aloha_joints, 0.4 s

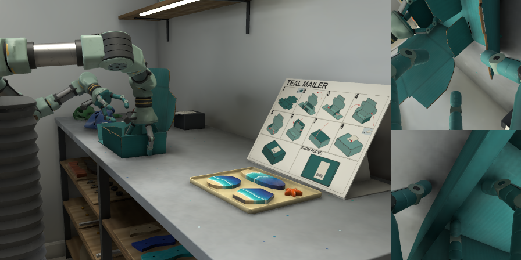R joints 96 17 -114 80 -105 83 128, 554 -86 18, 0 -2 -100, 1 100 -2, 72, tips 0 -43 146, 39 23 147, -39 22 147. L joints 34 40 -8 92 -115 98 99, 550 238 114, 31 -82 -47, -16 45 -88, 76, tips 0 44 146, 40 -23 146, -40 -23 147. Torso joints 362. Base. Camera 83 -1383 330, 45 88 -18, 89 -46 0
[0.592, 0.702, -0.145, 1.606, -2.000, 1.716, 1.735, 0.53, 0.000, 0.044, 0.146, 0.040, -0.023, 0.146, -0.040, -0.023, 0.147, 1.675, 0.293, -1.995, 1.404, -1.826, 1.443, 2.234, 0.51, 0.000, -0.043, 0.146, 0.039, 0.023, 0.147, -0.039, 0.022, 0.147, 0.362, 0.000, 0.000, 0.000]

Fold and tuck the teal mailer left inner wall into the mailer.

[0.573, 0.726, -0.133, 1.526, -1.950, 1.729, 1.631, 0.59, 0.000, 0.056, 0.148, 0.040, -0.023, 0.146, -0.040, -0.023, 0.147, 1.663, 0.282, -2.007, 1.403, -1.841, 1.436, 2.252, 0.56, 0.000, -0.043, 0.146, 0.045, 0.030, 0.149, -0.039, 0.022, 0.148, 0.361, 0.000, 0.000, 0.000]
